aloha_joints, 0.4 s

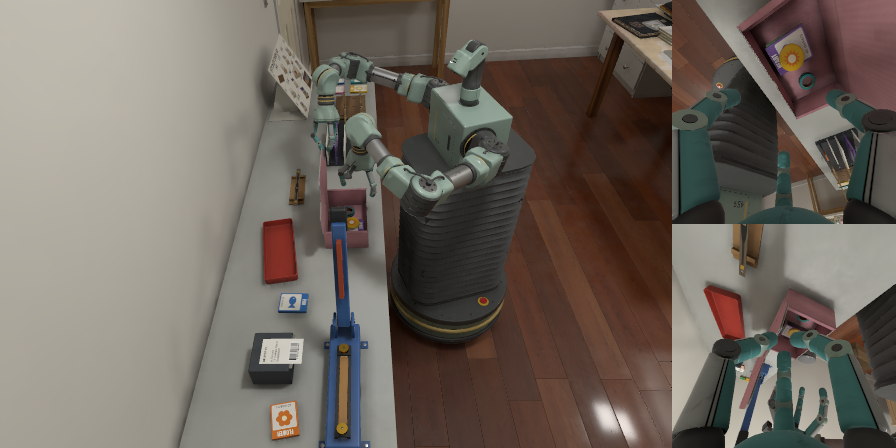R joints 104 40 -81 102 -103 96 57, 510 -107 227, 15 39 -91, -93 36 0, 18, tips 0 -17 147, 15 8 147, -14 8 146. L joints 102 34 -77 106 -111 121 21, 441 110 213, -4 -16 -99, 97 -24 0, 107, tips 0 60 147, 53 -31 147, -54 -31 147. Torso joints 263. Base. Camera 747 1263 1175, -13 -71 -69, -97 24 -7
[1.788, 0.597, -1.339, 1.857, -1.940, 2.107, 0.374, 0.75, 0.000, 0.060, 0.147, 0.053, -0.031, 0.147, -0.054, -0.031, 0.147, 1.817, 0.698, -1.419, 1.779, -1.791, 1.672, 0.989, 0.13, 0.000, -0.017, 0.147, 0.015, 0.008, 0.147, -0.014, 0.008, 0.146, 0.263, 0.000, 0.000, 0.000]

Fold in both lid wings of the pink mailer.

[1.882, 0.676, -1.349, 1.752, -1.880, 2.178, 0.204, 0.65, 0.000, 0.052, 0.147, 0.047, -0.027, 0.147, -0.047, -0.028, 0.147, 1.817, 0.697, -1.419, 1.779, -1.791, 1.672, 0.989, 0.13, 0.000, -0.017, 0.146, 0.015, 0.009, 0.146, -0.015, 0.009, 0.147, 0.263, 0.000, 0.000, 0.000]
